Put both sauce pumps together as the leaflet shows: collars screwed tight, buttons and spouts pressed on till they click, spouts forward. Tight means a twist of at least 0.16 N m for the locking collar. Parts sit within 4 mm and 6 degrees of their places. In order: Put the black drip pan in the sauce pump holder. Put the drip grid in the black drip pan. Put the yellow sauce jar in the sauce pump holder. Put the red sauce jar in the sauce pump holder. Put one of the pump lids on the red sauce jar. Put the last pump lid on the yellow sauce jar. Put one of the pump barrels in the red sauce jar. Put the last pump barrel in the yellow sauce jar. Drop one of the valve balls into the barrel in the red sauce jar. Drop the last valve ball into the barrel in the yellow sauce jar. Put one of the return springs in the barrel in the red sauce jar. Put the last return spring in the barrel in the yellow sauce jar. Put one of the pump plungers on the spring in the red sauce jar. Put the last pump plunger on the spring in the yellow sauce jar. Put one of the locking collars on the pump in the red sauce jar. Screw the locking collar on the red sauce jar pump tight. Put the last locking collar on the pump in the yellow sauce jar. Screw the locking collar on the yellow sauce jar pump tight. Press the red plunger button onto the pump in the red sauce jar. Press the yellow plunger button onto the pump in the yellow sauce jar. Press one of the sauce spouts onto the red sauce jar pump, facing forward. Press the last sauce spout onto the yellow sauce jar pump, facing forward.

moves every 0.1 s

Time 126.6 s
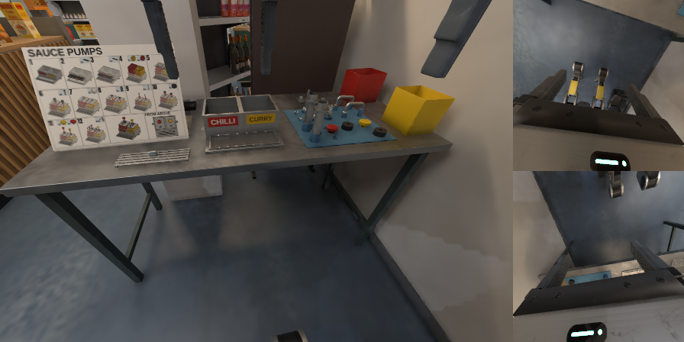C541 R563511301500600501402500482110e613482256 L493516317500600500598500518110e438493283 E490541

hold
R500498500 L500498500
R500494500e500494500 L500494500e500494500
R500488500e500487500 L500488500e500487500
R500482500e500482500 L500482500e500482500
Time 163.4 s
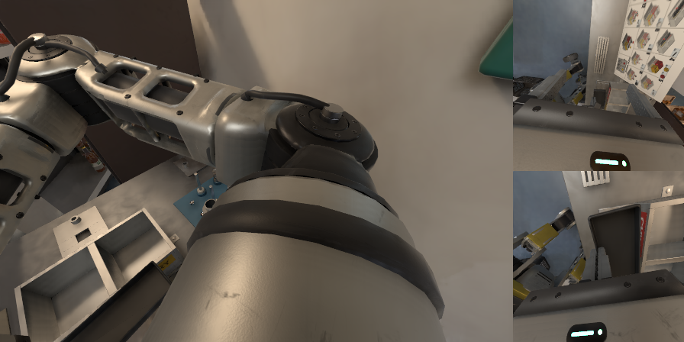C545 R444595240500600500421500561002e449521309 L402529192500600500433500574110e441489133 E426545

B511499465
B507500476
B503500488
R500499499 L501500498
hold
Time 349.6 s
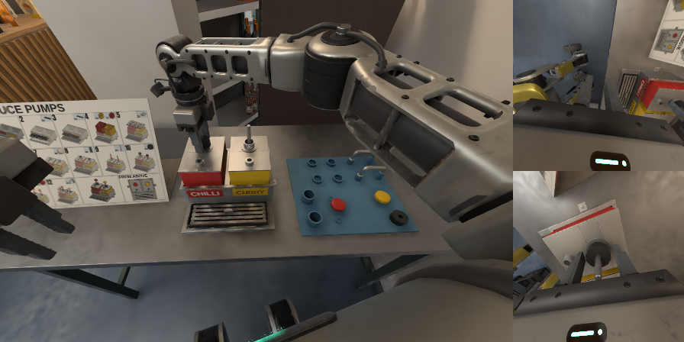C549 R467585349500600500498500600051e532525318 L440561271500600500509500600022e380511230 E483549

R500500500499445500500
R500500500500446500500
R500500500500446500500
R500500500500445500500
R500501500500445500500
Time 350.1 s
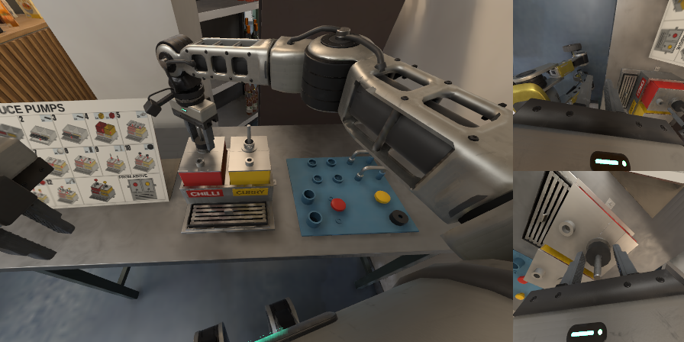C549 R467585349500600500418500558051e532526318 L440561271500600500509500600022e380511230 E483549

R500500500499446500500
R500500500499449500500
R500500500500468500500
R500500500
hold
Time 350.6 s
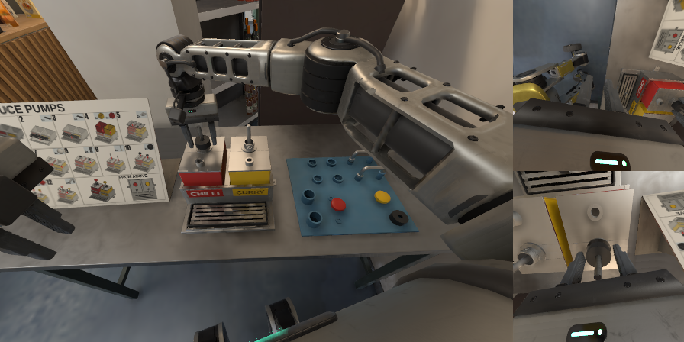C549 R467585349500600500402500481051e532526318 L440561271500600500509500600022e380511230 E483549

R500500500500500500500
hold
R500500500
R500500500500500500460
R500500500500500500460
R500500500500500500490
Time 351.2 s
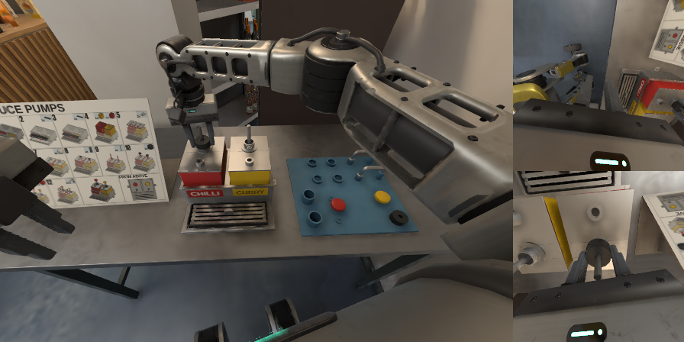C549 R467585349500600500402500481040e532526318 L440561271500600500509500600022e380511230 E483549

R500500500500500500490
R500500500500504500490
R500500500500523500500
R500500500500544500500
R500500500500553500500
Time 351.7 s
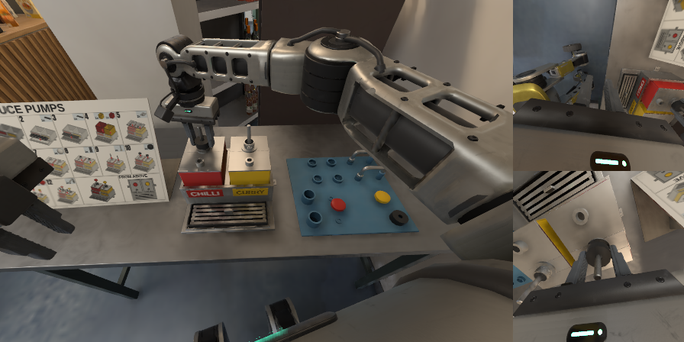C549 R467585349500600500401500516040e532526318 L440561271500600500509500600022e380511230 E483549

R500500500500555500500
R500500500501555500500
R500500500501555500500e501495500
R500500500500555500500
R500500500500554500500
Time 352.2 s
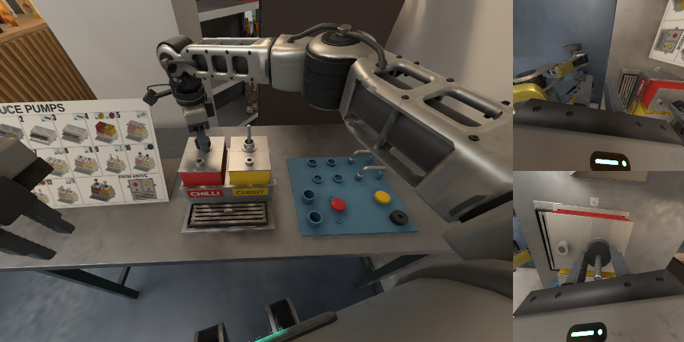C549 R467585349500600500474500597040e532525318 L440561271500600500509500600022e380511230 E483549

R500500500500554500500
R500500500500555500500
R500500500500555499500
R500500500500555499500
R500500500500555500500
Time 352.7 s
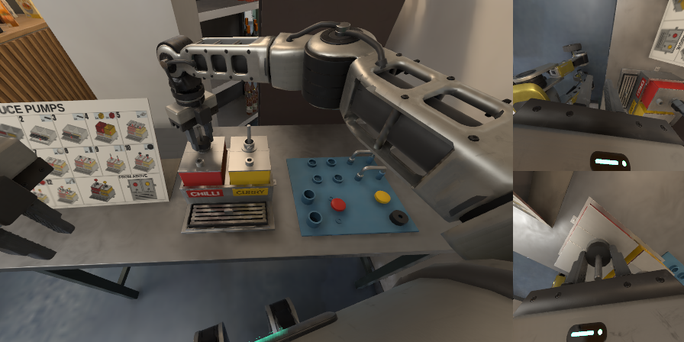C549 R467585349500600500570500571040e532524318 L440560271500600500509500600022e380511230 E483549

R500500500500555500500
R500500500500555499500
R500500500500555499500
R500501500500554500500
R500501500500554500500
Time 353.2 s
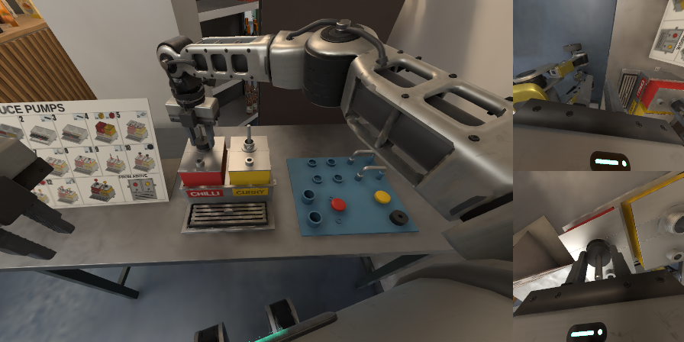C549 R467586349500600500599500485040e532524318 L440560271500600500509500600022e380511230 E483549

R500500500500555500500
R500500500500555499500
R500500500500555500500
R500500500500555500500e499494499
R500500500500555500500
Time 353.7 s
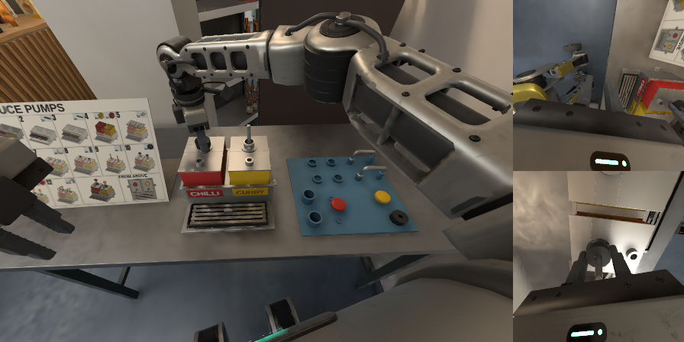C549 R467586349500600500527500404040e531522317 L440560271500600500509500600022e380511230 E483549

R500500500500551500500
R500500500500531500500
R500500500500511500500
hold
hold
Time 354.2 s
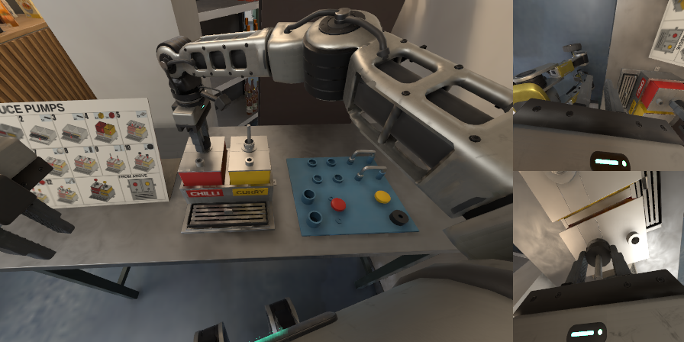C549 R467586349500600500488500401040e531521317 L440560271500600500509500600022e380511230 E483549

R500500500499500500514
R500500500499500500512
hold
hold
R500500500500496500500
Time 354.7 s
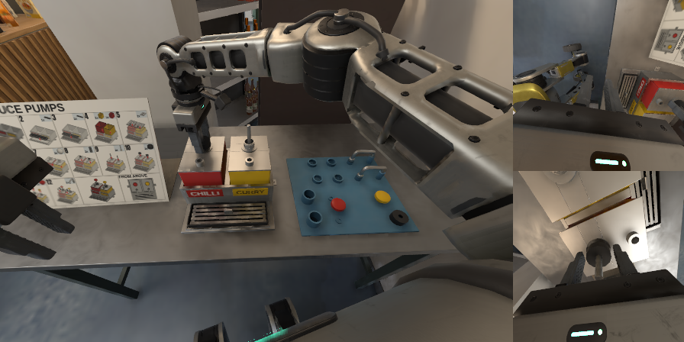C549 R467586349500600500489500401052e531521317 L440560271500600500509500600022e380511230 E483549

R500500500500476500500
R500500500500456500500
R500500500500448500500
R500500500500446500500
R500501500500445500500
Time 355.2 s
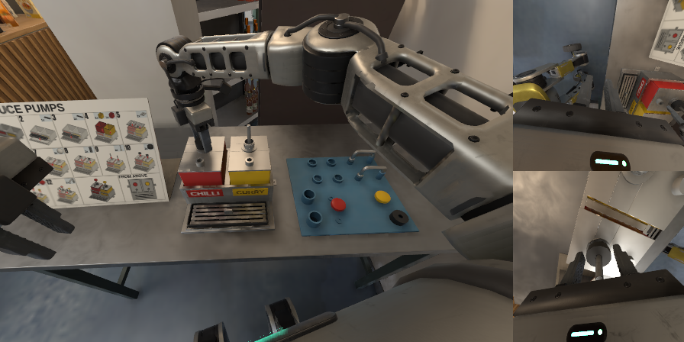C549 R467586349500600500568500427052e531522317 L440560271500600500509500600022e380511230 E483549

R500501500500445500500
R500500500500445501500
R500499500500445501500
R500500500500446500500
R500500500500446500500
